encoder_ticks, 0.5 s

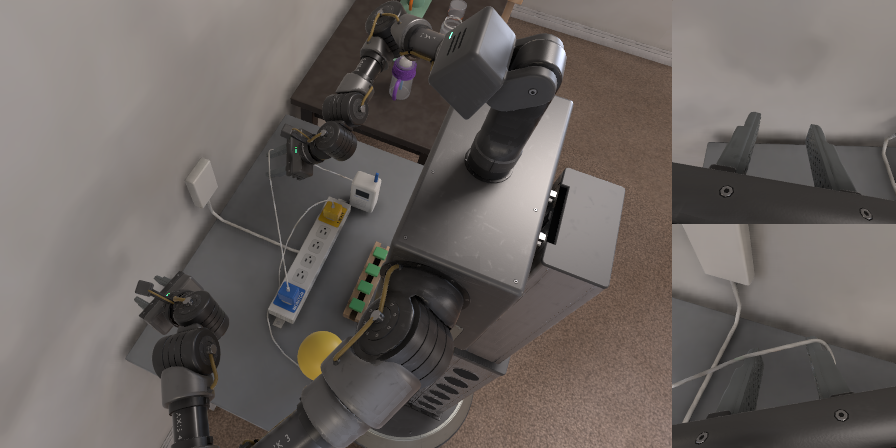R joints 63 40 -103 125 -11 -73 -95, 509 -145 168, 75 18 -64, 41 -88 24, 42. L joints 44 58 -63 125 -27 -56 -86, 562 277 225, 80 -14 -58, -18 -98 0, 45. Torso joints 832. Base. Camera 104 472 1176, 16 -46 -87, -91 -40 4
2762,2502,881,3474,1921,1214,962,42,2547,2703,1330,3465,1743,1410,1075,45,832,0,0,2048

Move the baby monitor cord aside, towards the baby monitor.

2773,2497,851,3472,1967,1205,944,44,2549,2699,1329,3463,1740,1408,1076,45,832,0,0,2048
